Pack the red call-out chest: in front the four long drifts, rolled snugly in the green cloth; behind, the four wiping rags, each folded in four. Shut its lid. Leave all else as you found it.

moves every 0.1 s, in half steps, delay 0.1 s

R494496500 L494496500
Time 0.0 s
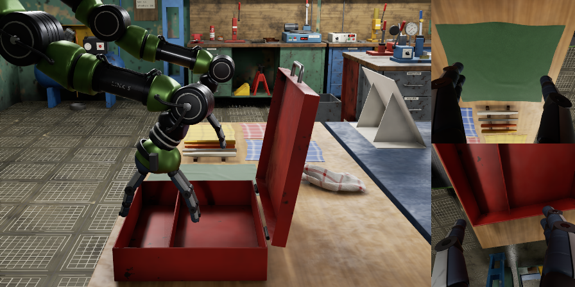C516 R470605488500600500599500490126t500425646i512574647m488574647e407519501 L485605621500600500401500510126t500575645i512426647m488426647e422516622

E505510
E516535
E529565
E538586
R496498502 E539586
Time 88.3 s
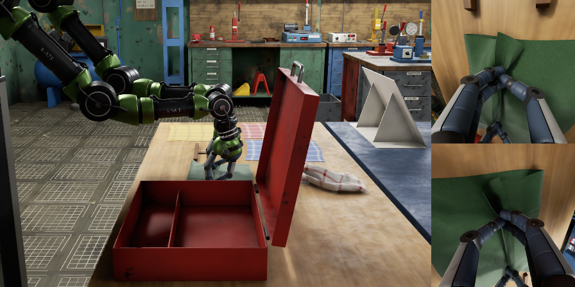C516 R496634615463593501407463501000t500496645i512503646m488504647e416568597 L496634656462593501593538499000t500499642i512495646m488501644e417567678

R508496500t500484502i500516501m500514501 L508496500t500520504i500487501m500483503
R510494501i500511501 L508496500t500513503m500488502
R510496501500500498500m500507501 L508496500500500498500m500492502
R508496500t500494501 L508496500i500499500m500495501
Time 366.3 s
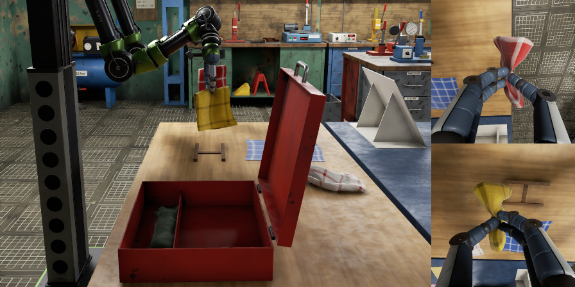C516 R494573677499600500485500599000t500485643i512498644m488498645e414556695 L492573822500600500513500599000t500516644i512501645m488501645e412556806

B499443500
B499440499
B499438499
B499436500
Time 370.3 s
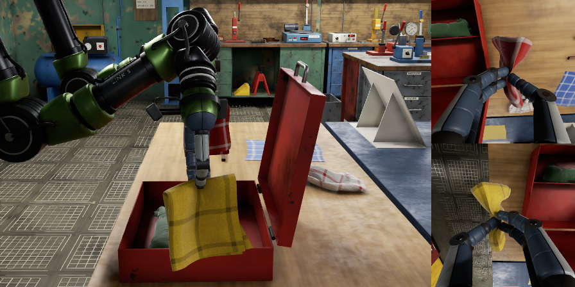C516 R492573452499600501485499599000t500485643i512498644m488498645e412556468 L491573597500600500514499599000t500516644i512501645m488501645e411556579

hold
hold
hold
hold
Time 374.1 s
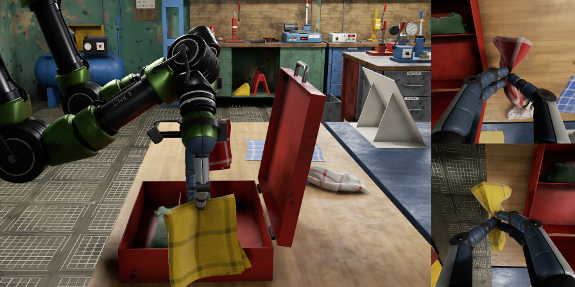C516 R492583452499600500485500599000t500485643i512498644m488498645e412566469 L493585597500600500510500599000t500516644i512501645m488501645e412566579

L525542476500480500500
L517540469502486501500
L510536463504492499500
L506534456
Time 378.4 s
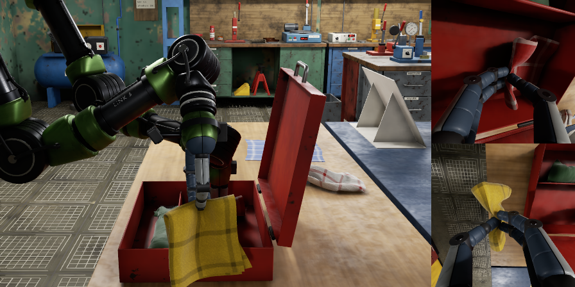C516 R492583452499600500485500599000t500485643i512498644m488498645e412566469 L500626545500596527498473596000t500515644i512501645m488501645e427556554

L500518461
L500516463
L499512466
L497508472
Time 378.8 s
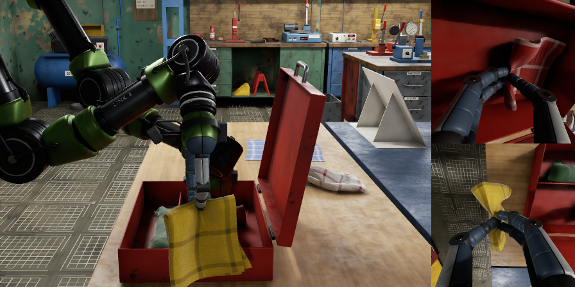C516 R492583452499600500485500599000t500485643i512498644m488498645e412566469 L500630539499596528498472596000t500515644i512501645m488500645e432552549

L497504482
hold
R498498501
hold
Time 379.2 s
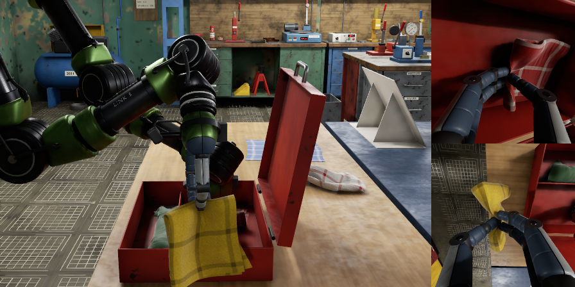C516 R492583452499600500485499599000t500485643i512498644m488498645e412566469 L500631535499596528498472596000t500515644i512501645m488500645e434549546

hold
L498500501t500489496i500505497m500508496
Lt500495499i500495500m500497499
Lt500502501i500484502m500485501
L499500502t500505502i500481502m500482501
Lt500507502i500484502m500483501
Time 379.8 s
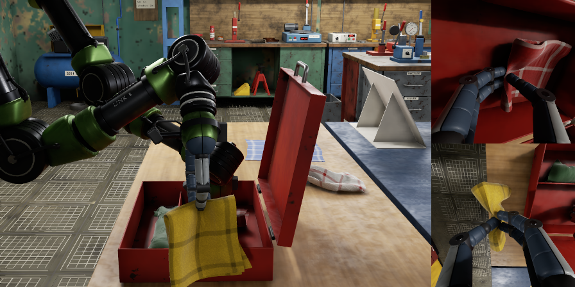C516 R492583452499600500485499599000t500485643i512498644m488498645e412566469 L500632535499596528498472596005t500515644i512492646m488493646e434549546

Lt500504501i500492501m500491501
L498498499i500497500
L497496495
L497494487498500499500
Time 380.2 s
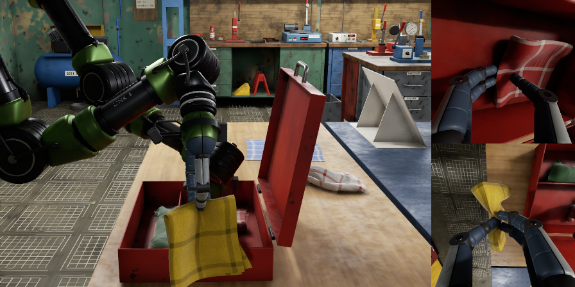C516 R492583452499600500485499599000t500485643i512498644m488498645e412566469 L500632535499596528498472596022t500520646i512481647m488481647e434549546

L497494481496500499500
L499492475492500500500
L497492474490500499500
L499492481
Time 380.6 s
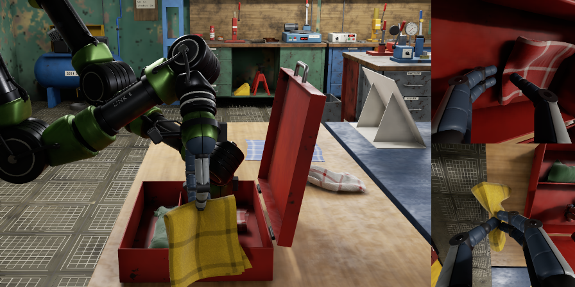C516 R492583452499600500485499599000t500485643i512498644m488498645e412566469 L501631532499597525498475597022t500520646i512481647m488481647e435548545

hold
hold
L498498501
hold
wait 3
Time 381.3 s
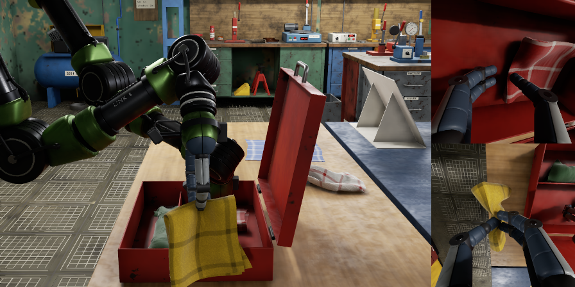C516 R492583452499600500485499599000t500485643i512498644m488498645e412566469 L501631530500597523498477597022t500520646i512481647m488481647e434548545

L497498503
hold
hold
L497498503
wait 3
L495494503496500499500
L491488504494500500500
L485480508490500499500
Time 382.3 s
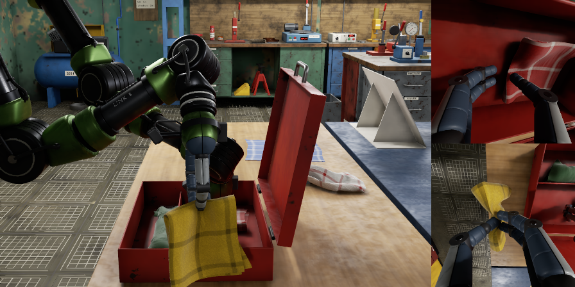C516 R492583452499600500485499599000t500485643i512498644m488498645e412566469 L500630530500598522497478598022t500520646i512481647m488481647e434549545

L480474511487500501500
L477476515485500500500
L475478516484500500500
L474488520484500500500
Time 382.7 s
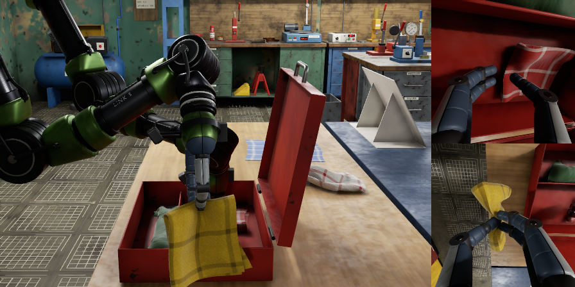C516 R492583452499600500485499599000t500485643i512498644m488498645e412566469 L498627531500599515497485599022t500520646i512481647m488481647e428554550

L471492521484500500500
L468496525484500500500
L466498524482500499500
L468500525482500499500
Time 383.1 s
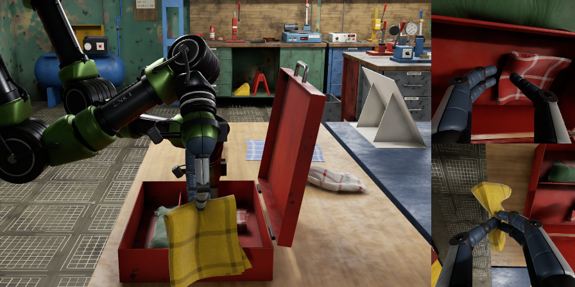C516 R492583452499600500485499599000t500485643i512498644m488498645e412566469 L493626534500600506498494600022t500520646i512481647m488481647e421560557

L474502520484500500500
L480506513485500500500
L488512507488500499500
L493522504490500499500
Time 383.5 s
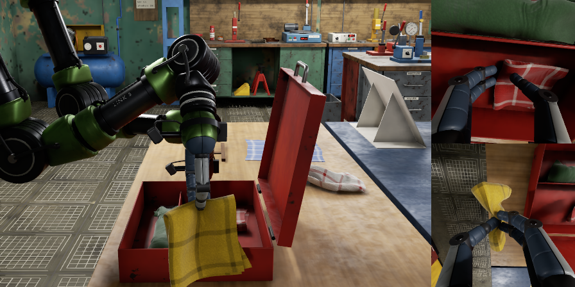C516 R492583452499600500485500599000t500485643i512498644m488498645e412566469 L489626537500600496497504600022t500520646i512481647m488481647e414564562

L494530500490500499500
L494532500492500500500
L496528499492500500500
hold
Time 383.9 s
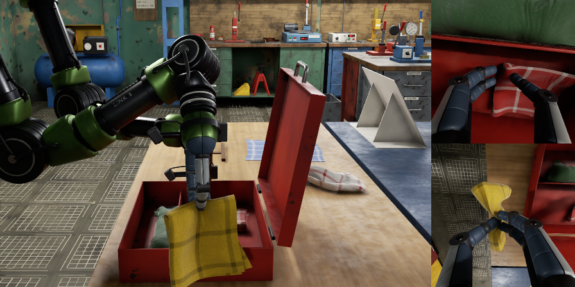C516 R492583452499600500485499599000t500485643i512498644m488498645e412566469 L489631537500600491498509600022t500520646i512481647m488481647e413564564

L498508499
hold
hold
hold
hold
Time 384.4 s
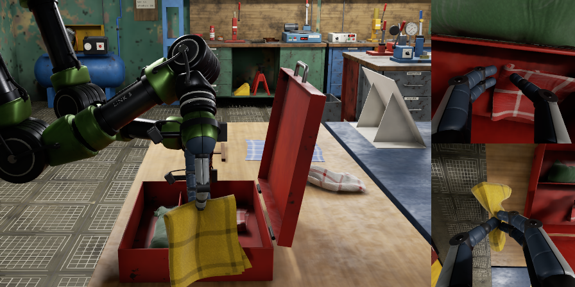C516 R492583452499600500485500599000t500485643i512498644m488498645e412566469 L489633537500599489498511599022t500520646i512481647m488481647e412565564

hold
hold
L500500500
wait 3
R504504507500504500500 L498486499t500505500i500496500m500496500
R511510513500508500500 L500472500502500499500t500509500i500493500m500493500
R521518522500514500500 L499452502504500499500t500510500i500493500
R526522528501518498500 L501440504506502500500t500506500
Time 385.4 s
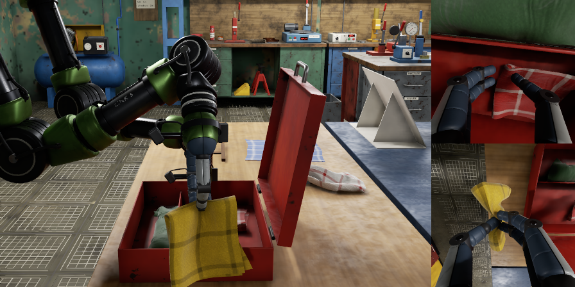C516 R492584453499600500487499599000t500485643i512498644m488498645e413566469 L489631536500599490497510599029t500524646i512478647m488478647e413564564

R525524532499516498500 L500432506506506500500t500501500
R521524531499514498500 L501432511506512500500t500498500
R515520527 L502434521508518500500
R512518524 L505438535508524500500
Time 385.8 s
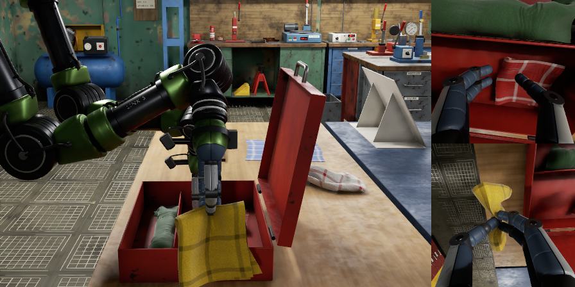C516 R497588457500600500496500600000t500485643i512498644m488498645e416565470 L489621537501600493500507600038t500529646i512474647m488474647e412565564

R510514524 L508442548508528500500
R508516523 L507446558508528500500
R506514524 L506452562506530500500
R503516526 L505458564506530500500
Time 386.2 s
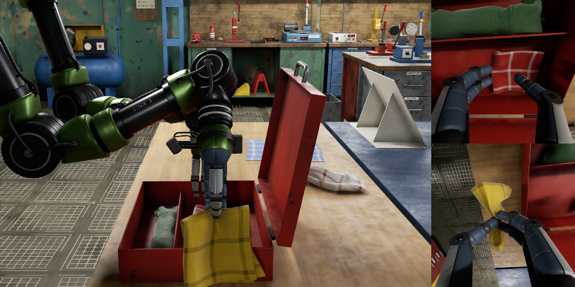C516 R499591461500600500498500600000t500485643i512498644m488498645e417564471 L491612544500600497514503599037t500528646i512473647m488474647e411565566

R502518530498500499500 L503462565504532499500
R502518532 L501466565502532499500
R501520535496500501500 L500468568501534498500
R498520537 L497470570501534498500
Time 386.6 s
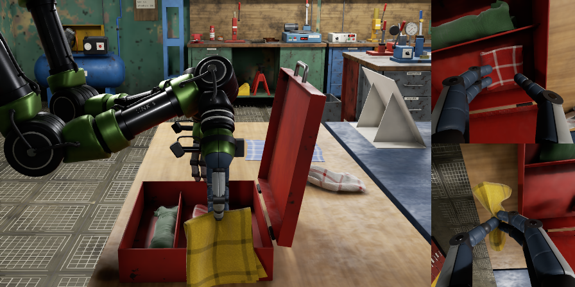C516 R500594465500600499498501600000t500485643i512498644m488498645e417564473 L492605554499600500531500595037t500528646i512473647m488474647e408567569

R498520539496500501500 L496474574501534498500
R499520541496500499500 L495476573500534500500
R499518541496500499500 L494480575502532501500
R499518543496500499500 L493482573502534501500
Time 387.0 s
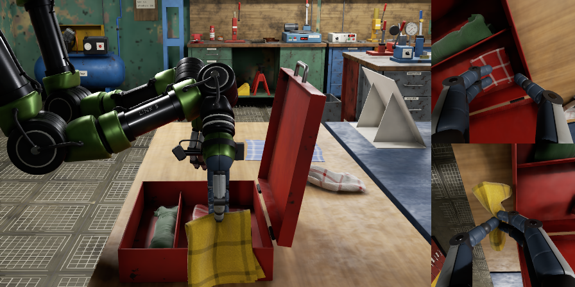C516 R500597471500600497498503600000t500485643i512498644m488498645e417564475 L492601566500600499549500587037t500528646i512473647m488474647e403568573

R498516545496500499500 L493486573502536499500
R499514548494500500500 L493488571501538498500
R499512548494500500500 L491490570501540498500
R499512549494500500500 L489492570501542498500
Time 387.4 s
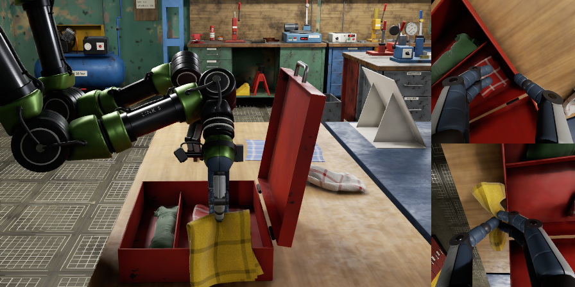C516 R500601478500600494498506600000t500485643i512498644m488498645e418564477 L491599577500600500565500576037t500528646i512473647m488474647e398569576

R498512553494500500500 L490494568500542500500
R498514553492500500500 L489494563500542500500
R499516556492500500500 L490496553500542500500
R499522556490500499500 L488496542501542498500
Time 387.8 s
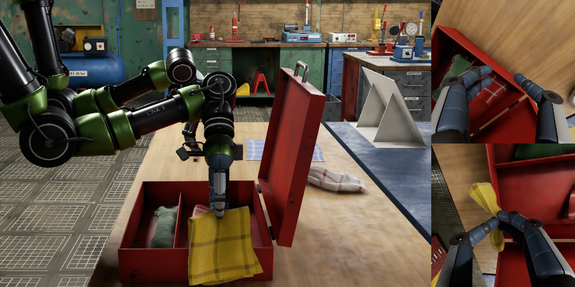C516 R500603487500600490498510599000t500485643i512498644m488498645e419562481 L490598588500600500581500559037t500528646i512473647m488474647e394570579

R497532557490500499500 L489498532501540498500
R495538557490500499500 L489498524501538498500
R496538551492500500500 L491498516500532500500
R496532538494500498500 L493498511500526500500
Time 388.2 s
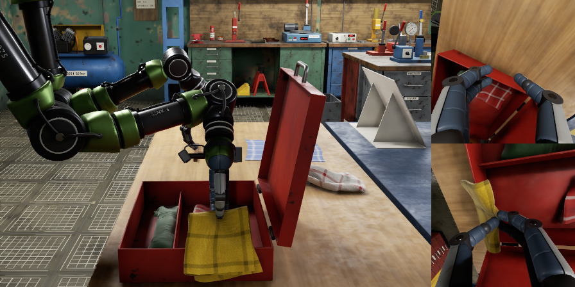C516 R500607496500599484498516599000t500485643i512498644m488498645e422561485 L488597595500600500592500539037t500528646i512473647m488474647e390570579

R498520524496500499500
hold
hold
hold
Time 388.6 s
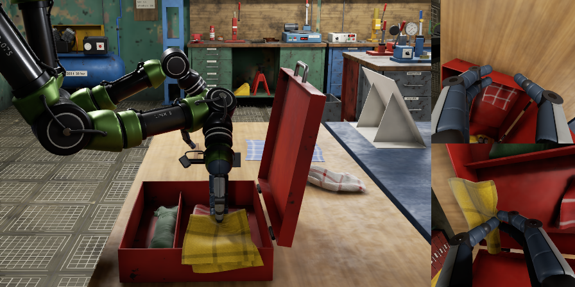C516 R500612501501598481498519598000t500485643i512498644m488498645e423560488 L488597596500600500596500528037t500528646i512473647m488474647e390570579

hold
hold
hold
R497500497
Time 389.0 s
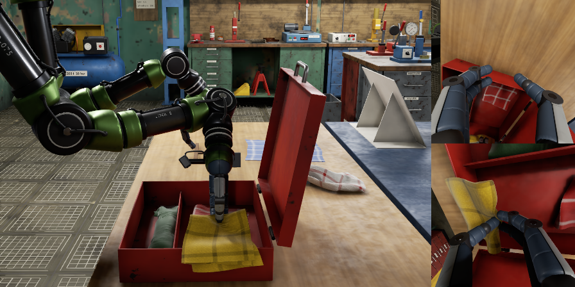C516 R500612501500598481498519598000t500485643i512498644m488498645e423560488 L487597596500600500596500528037t500528646i512473647m488474647e390570579

hold
hold
hold
R499498498
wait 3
R498504501
R498512506498500499500
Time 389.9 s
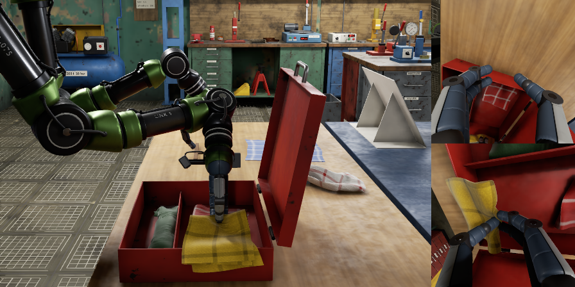C516 R500612501500598481498519598000t500485643i512498644m488498645e423560488 L488597596500600500596500528037t500528646i512473647m488474647e390570579

R497522512
R498530516496500499500
R499534520
R498536524496500499500
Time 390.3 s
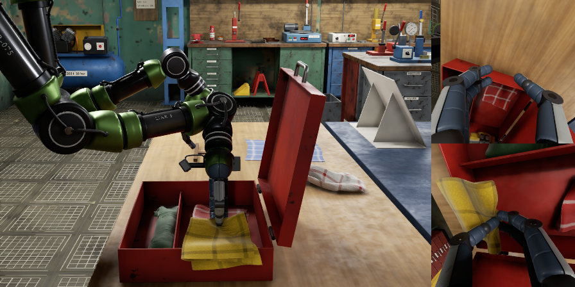C516 R500615502501598480498520598000t500485643i512498644m488498645e423559489 L487597596500600500596500528037t500528646i512473647m488474647e390570579

R499534525
R499534525496500501500
R499534527
R498534529496500501500
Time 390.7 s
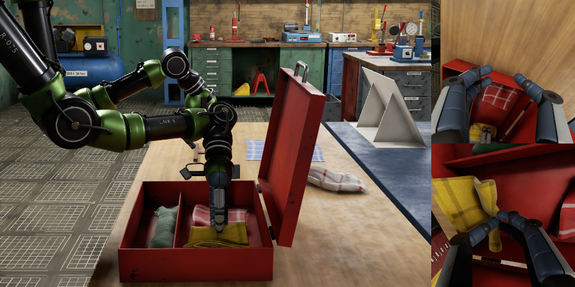C516 R500621506501597478498522597000t500485643i512498644m488498645e426557492 L487597596500600500596500528037t500528646i512473647m488474647e390570579

R496532528496500499500
R498530529496500499500
R498526531
R499524535498500499500 L497498497
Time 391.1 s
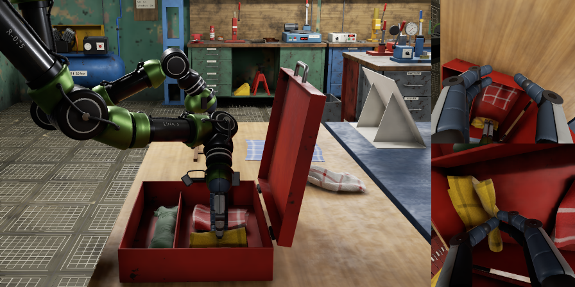C516 R500626511500597475498525597000t500485643i512498644m488498645e429554497 L488597596500600500596500528037t500528646i512473647m488474647e390570579

R496520536
R496518536
R495512532
R497508526
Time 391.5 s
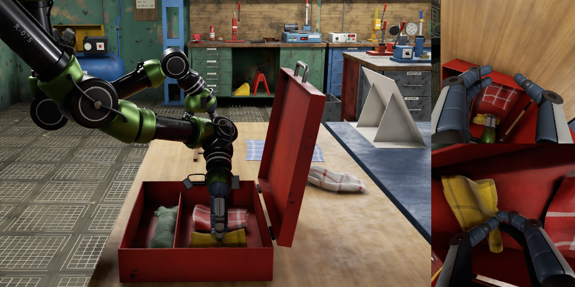C516 R500630517501597474498526597000t500485643i512498644m488498645e433549502 L487597596500600500596500528037t500528646i512473647m488474647e389570579

R498504516
hold
hold
hold
